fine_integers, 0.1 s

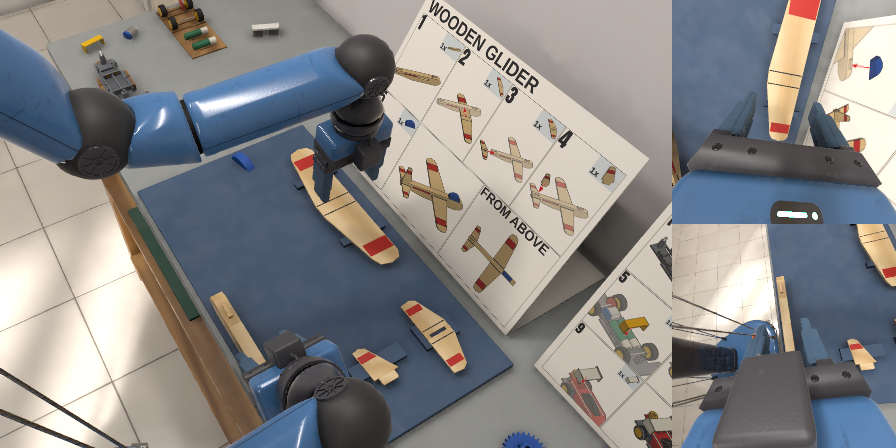R 360 -44 111, 1 77 -64, 100 -1 0, 46. L 599 158 96, 0 14 -99, 100 0 0, 74. Base. Camera 217 -419 811, 35 55 -76, 85 -53 0
35998,-4446,11126,-17077,-16960,-7978,4613,59932,15787,9607,-21490,-21476,-1538,7400,0,0,0

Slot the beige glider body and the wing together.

36014,-4446,9399,-17086,-16965,-7974,4613,59947,15787,7874,-21492,-21480,-1537,7400,5,-6,-1
